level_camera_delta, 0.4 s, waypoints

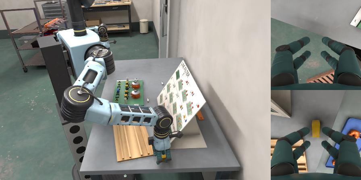R 70 684 550, 0 100 0, 19 0 -98, 25, tips 18 -21 131, 19 21 131, -19 21 131, -19 -21 131. L -260 564 1429, 0 100 0, 33 0 -94, 25, tips 19 20 131, 19 -20 131, -19 -20 131, -19 20 131. Base. Camera 713, -3 53 85, 100 6 0

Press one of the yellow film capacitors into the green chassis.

R500503500500500500493t501504501i500496501m500495500r500506500 L500500500i500500500m500500499r500500500 B500500500
